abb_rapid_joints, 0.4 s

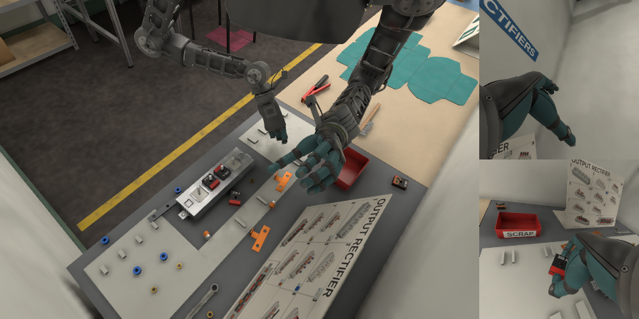R joints -7 37 -84 126 -30 -57 71, 91 47 62, -14 26 -95, 88 48 0, 25, tips 17 19 107, 16 74 107, 6 45 63, -10 42 56. L joints -25 3 -15 134 35 0 4, 460 93 395, 77 -61 -15, -50 -44 -75, 96, tips 15 12 123, 21 -106 124, 4 -106 125, -13 -107 122. Torso joints 487. Base. Camera 745 87 805, -56 -16 -81, -30 95 3
T_ROB_R: MoveAbsJ [-7.1,36.7,-84.4,126.1,-30.2,-57.0,70.7], vmax, fine, tool0;
T_ROB_R: g_MoveTo 24.6;
T_ROB_R: Set_thumb [16.9,19.5,106.7];
T_ROB_R: Set_index [16.5,73.6,107.2];
T_ROB_R: Set_middle [6.3,44.6,62.9];
T_ROB_R: Set_ring [-10.3,42.3,56.0];
T_ROB_L: MoveAbsJ [-24.7,3.1,-14.8,134.1,35.3,-0.3,4.5], vmax, fine, tool0;
T_ROB_L: g_MoveTo 96.0;
T_ROB_L: Set_thumb [15.0,12.0,123.1];
T_ROB_L: Set_index [21.1,-105.7,124.2];
T_ROB_L: Set_middle [4.0,-106.2,125.3];
T_ROB_L: Set_ring [-12.6,-106.9,121.5];
Set_torso [487.4];
Set_base [0.0,0.0,0.0];

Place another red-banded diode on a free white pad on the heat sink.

T_ROB_R: MoveAbsJ [19.2,52.2,-86.8,132.8,10.3,-42.6,45.3], vmax, fine, tool0;
T_ROB_R: g_MoveTo 9.2;
T_ROB_R: Set_thumb [17.1,28.4,104.6];
T_ROB_R: Set_index [17.5,63.9,104.2];
T_ROB_R: Set_middle [6.3,44.1,63.5];
T_ROB_R: Set_ring [-10.2,41.9,56.1];
T_ROB_L: MoveAbsJ [-24.7,3.0,-14.8,134.2,35.3,-0.5,4.5], vmax, fine, tool0;
Set_torso [486.5];
Set_base [-0.1,0.0,0.0];
